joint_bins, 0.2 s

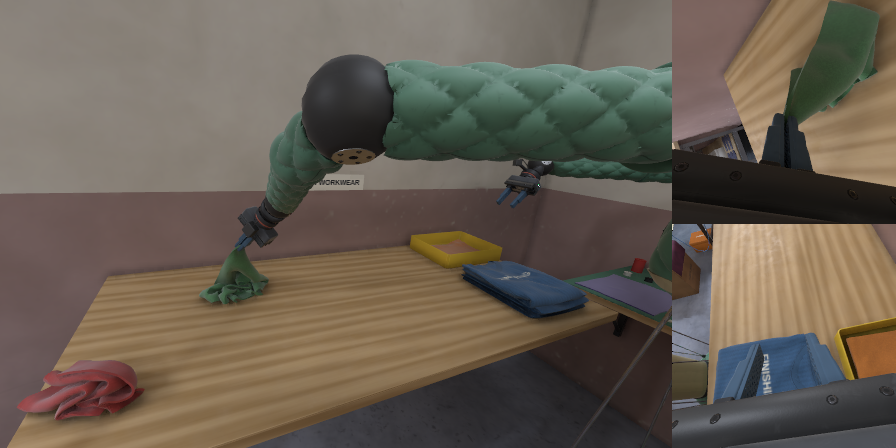R joints 74 59 -82 117 109 -52 -44, 680 -141 329, 0 71 -71, 100 0 0, 49. L joints 88 75 -112 84 45 -47 -12, 803 826 194, 48 47 -74, -56 -49 -67, 3. Torso joints 834. Base. Camera -83 925 531, 87 -40 -28, -40 -91 7

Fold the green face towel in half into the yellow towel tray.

128 128 128 128 128 128 128 114 147 130 127 128 167 111 88 5 127 128 128 128
